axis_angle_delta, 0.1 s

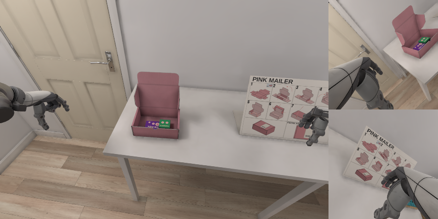R 569 -461 194, -1 -2 -100, 95 -33 0, 72, tips 11 7 134, 25 95 136, 7 95 135, -11 95 132. L 504 480 216, 3 0 -100, -99 14 -3, 58, tips 10 0 134, 16 -102 135, 7 -47 80, -11 -44 71. Base. Camera 136 11 644, 73 10 -67, 13 -99 0

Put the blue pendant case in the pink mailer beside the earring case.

right position: -0.1 -6.1 0.6; rotation: 0.02 -0.14 -0.99 3.0; gripper: 7.2; thumb: 0.0 0.1 0.0; index: 0.0 -0.1 0.0; middle: 0.0 -0.1 0.0; ring: 0.0 0.0 0.0
left position: 0.0 0.0 0.0; rotation: 0.97 0.20 0.10 0.1; gripper: 5.8; thumb: 0.0 0.0 0.0; index: 0.0 0.0 0.0; middle: 0.0 0.0 -0.1; ring: 0.0 0.0 0.0
base: 0.0 0.0 0.0
